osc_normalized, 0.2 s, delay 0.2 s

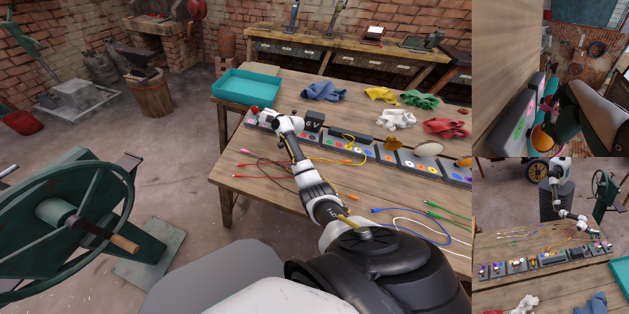R 669 -468 872, 72 -48 -50, 58 81 5, 2, tips 20 34 106, 20 57 108, 7 45 63, -10 43 56, -22 42 51. Base. Camera 100 -36 1391, 57 -27 -78, -39 -92 3

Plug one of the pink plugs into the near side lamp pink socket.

[0.002, -0.003, 0.000, 0.000, 0.000, 0.000, 1.00, 0.000, 0.000, 0.000, -0.002, 0.007, 0.004, 0.000, 0.000, 0.000, 0.000, 0.000, 0.000, 0.000, 0.000, 0.000, 0.000, 0.000, 0.000]
